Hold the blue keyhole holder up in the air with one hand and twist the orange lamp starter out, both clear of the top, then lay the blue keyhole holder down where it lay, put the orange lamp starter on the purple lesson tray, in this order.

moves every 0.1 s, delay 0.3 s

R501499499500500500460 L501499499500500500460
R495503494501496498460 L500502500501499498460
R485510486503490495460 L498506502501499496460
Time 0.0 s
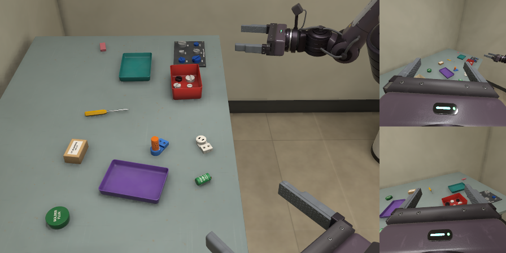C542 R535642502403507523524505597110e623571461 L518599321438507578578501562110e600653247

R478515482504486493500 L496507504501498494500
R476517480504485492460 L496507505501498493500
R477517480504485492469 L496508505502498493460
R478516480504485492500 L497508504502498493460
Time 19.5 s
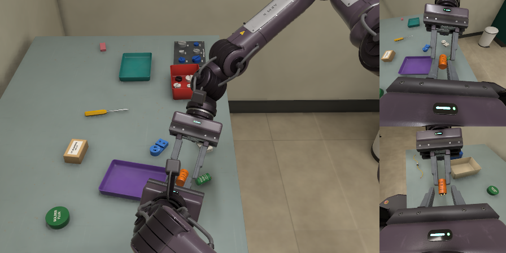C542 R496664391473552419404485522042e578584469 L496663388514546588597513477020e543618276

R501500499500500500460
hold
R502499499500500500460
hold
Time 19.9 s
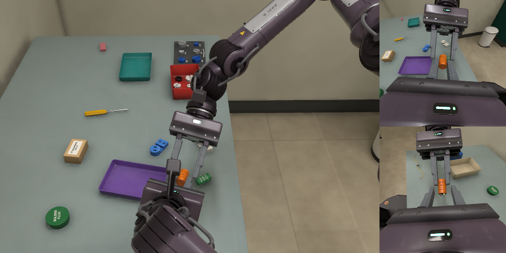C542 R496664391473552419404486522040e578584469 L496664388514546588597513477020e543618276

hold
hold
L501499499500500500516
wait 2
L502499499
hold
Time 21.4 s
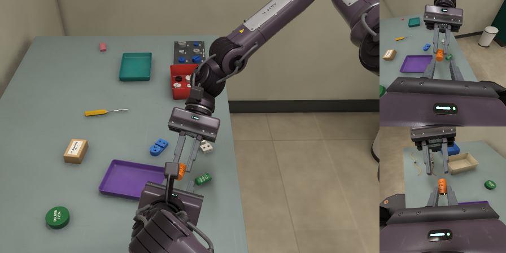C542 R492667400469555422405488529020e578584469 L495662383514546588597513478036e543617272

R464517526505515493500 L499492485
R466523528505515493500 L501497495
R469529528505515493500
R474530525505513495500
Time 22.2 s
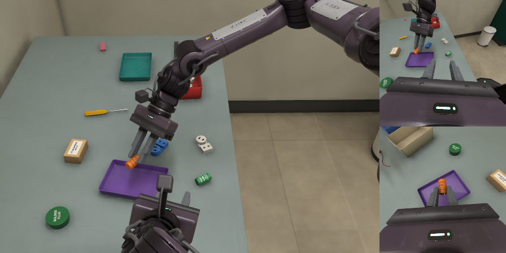C542 R464685421455571445422500563020e565601465 L493657374514546588597513478036e544615265

hold
hold
R500511498500501500500
R500523496
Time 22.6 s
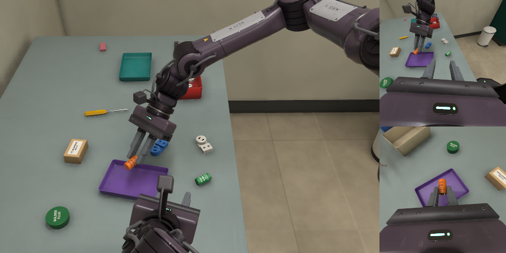C542 R465685421455571445423500563020e565601465 L493657373514546588597513478036e544615265

R501527495e490513493
R501523495
R501517496 L502499499
R502512499500501500514
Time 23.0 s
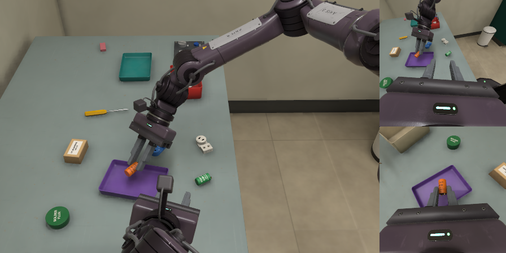C542 R464694420455571446423500564020e563605463 L493657373514546588597513477036e544615265

hold
hold
hold
R501499499
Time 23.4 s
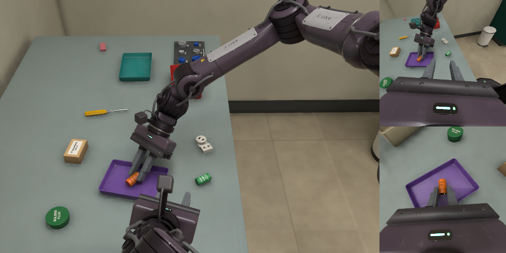C542 R464699419455571446423501564022e561608462 L493657373514546588597513478036e544615265

hold
hold
hold
hold
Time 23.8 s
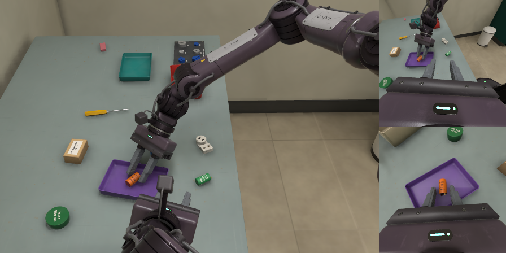C542 R464699419455571446423501564034e561608462 L493657373514546588597513478036e544615265

hold
hold
R501498500
hold
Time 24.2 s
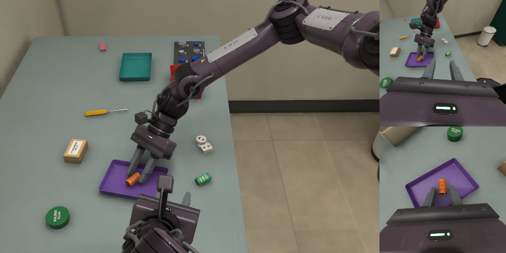C542 R464699419455571446423500564034e561608462 L493657373514546588597513477036e544615265

hold
hold
hold
hold
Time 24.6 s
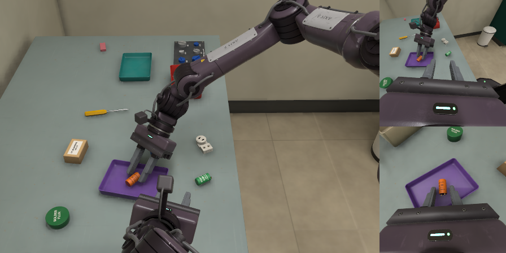C542 R464699419455571446423500564034e561608462 L493657373514546588597513477036e544615265

hold
R502496500
R505486504
R508473510501500501536
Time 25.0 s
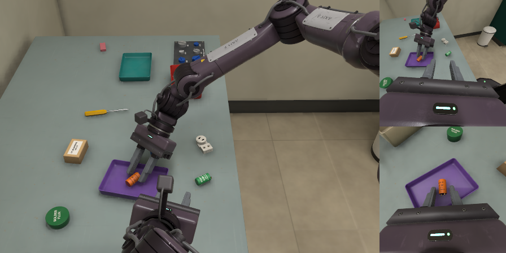C542 R464699419455571446423500564034e561608462 L493657373514546588597513477036e544615265

R512464518
R514460525500499500500
R514458529
R513460528
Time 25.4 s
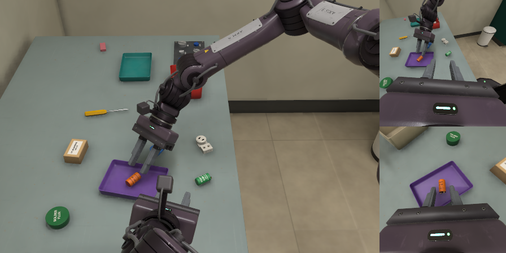C542 R467689424454571446424499564034e566600466 L493657373514546588597513477036e544615265

R509475517
hold
R501499499
hold
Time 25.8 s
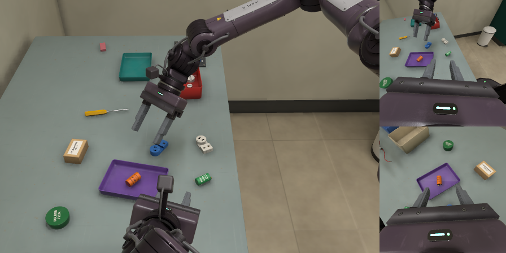C542 R472674435455571446423500564070e574589469 L493657373514546588597513477036e544615265

hold
hold
R502499499
hold
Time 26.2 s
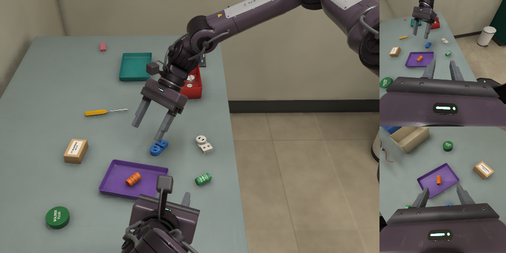C542 R472674435455571446423500564070e574590469 L493657373514546588597513477036e544615265

hold
hold
hold
hold
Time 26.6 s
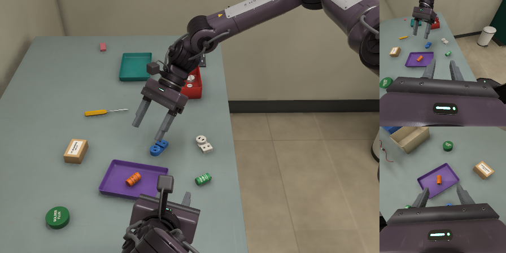C542 R472674435455571446423500564070e574590469 L493657373514546588597513477036e544615265

hold
hold
hold
hold
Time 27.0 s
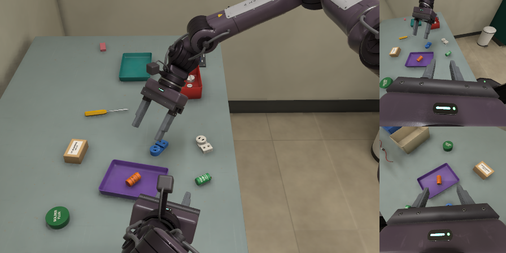C542 R472674435455571446423500564070e574590469 L493657373514546588597513477036e544615265

done
